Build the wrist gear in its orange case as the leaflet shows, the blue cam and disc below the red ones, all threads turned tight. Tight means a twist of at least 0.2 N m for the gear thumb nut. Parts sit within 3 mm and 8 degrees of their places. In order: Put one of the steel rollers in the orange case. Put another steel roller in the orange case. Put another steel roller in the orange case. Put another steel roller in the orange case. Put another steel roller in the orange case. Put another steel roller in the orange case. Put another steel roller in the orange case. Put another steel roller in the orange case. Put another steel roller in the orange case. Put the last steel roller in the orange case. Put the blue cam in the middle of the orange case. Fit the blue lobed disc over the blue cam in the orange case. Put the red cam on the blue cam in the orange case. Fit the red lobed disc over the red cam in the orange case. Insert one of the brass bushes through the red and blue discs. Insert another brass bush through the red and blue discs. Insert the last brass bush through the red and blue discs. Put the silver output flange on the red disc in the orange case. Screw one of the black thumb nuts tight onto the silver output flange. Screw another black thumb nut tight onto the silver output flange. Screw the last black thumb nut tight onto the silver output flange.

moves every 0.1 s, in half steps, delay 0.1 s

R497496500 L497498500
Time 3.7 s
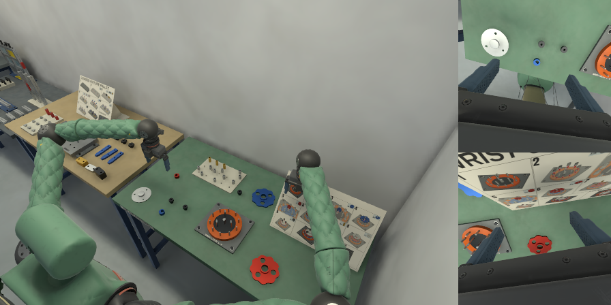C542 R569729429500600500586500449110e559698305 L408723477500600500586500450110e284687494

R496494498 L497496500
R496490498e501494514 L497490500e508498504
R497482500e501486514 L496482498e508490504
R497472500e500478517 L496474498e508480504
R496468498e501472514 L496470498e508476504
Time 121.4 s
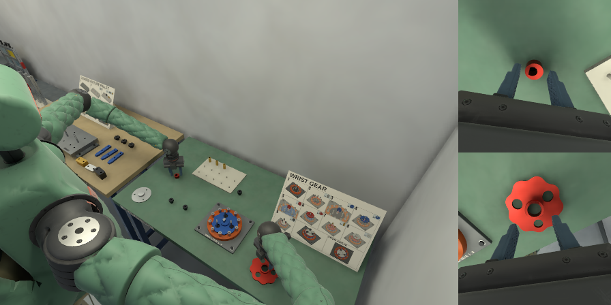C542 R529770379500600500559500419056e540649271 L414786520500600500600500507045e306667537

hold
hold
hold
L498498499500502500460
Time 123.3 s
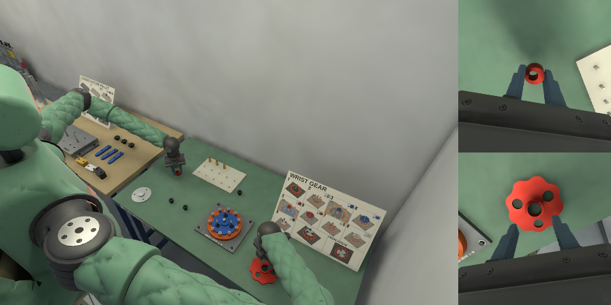C542 R529770379500600500559500419056e540649271 L419776514500600500596499526029e307666538

L570480412500430500500
L571482411500428500500
L570484412500428500500e592544492
L568484411500430500500e591544489
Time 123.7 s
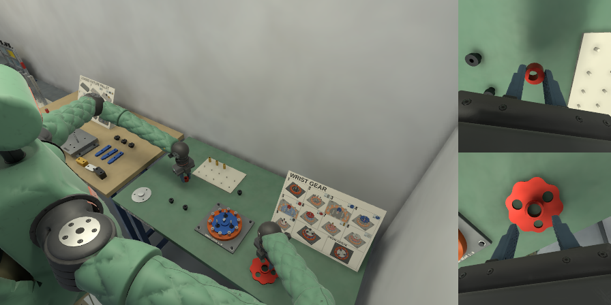C542 R530770379500600500559500419056e540649271 L434772496500600500571500571029e321673538

L569482414501430498500e591546484
L568484411501428498500e593552478
L569484414500430497500e591552474
L570484412498428499500e593554468
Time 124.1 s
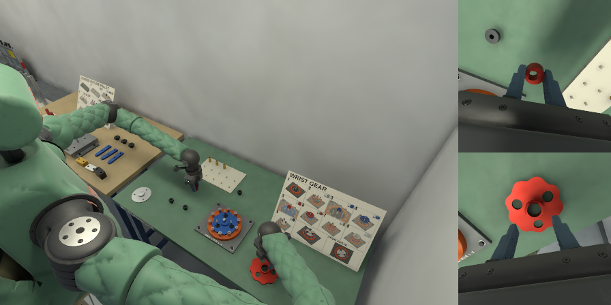C542 R529770379500600500559500419056e540649271 L449769477500600501527500596029e338682535

L567484416500428500500
L570484412501428498500
L570484412501430498500
L567484413500428500500
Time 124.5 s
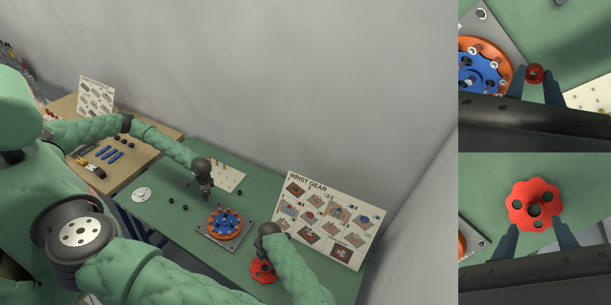C542 R530770379500600500559500419056e540649271 L464766459500600500476500597029e357693527

L570484412500426500500
L567488416501430498500e589548437
R497496500 L562502419501432498500e581550434
L554518430501438498500
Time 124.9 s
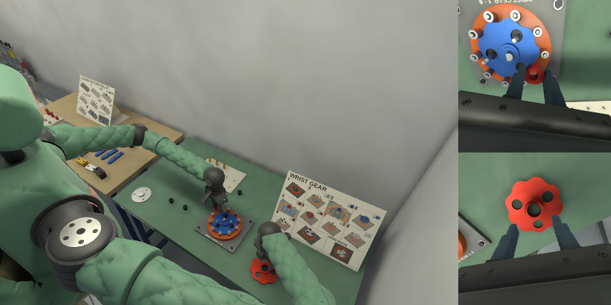C542 R530770379500600500559500419056e540649271 L480764441500600500430500572029e374705516

L528530461500462497500
L509528489500486497500
L497518500
L496504502
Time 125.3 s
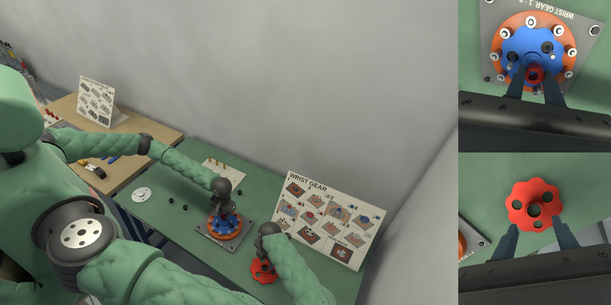C542 R530770379500600500559500419056e540649271 L485770434500600500416500554029e382713506

hold
hold
hold
hold
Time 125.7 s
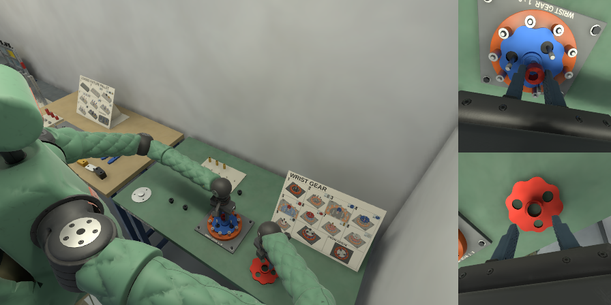C542 R530770379500600500559500419056e540649271 L485770434500600500416500554029e382713506

L496496499
hold
hold
hold
